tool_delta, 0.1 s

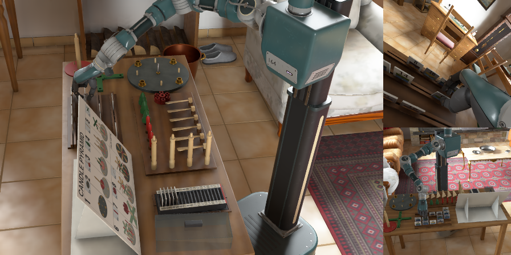R -341 1087 1495, -6 100 0, -99 -6 -14, 11, tips 15 33 124, 24 61 125, 6 59 126, -10 40 66, -21 39 59. Base. Camera 1155, 3 63 78, 100 -5 0

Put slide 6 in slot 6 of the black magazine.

R500500506500500500492t500504500i500496500m500495499r500500500l500500500 B500500500
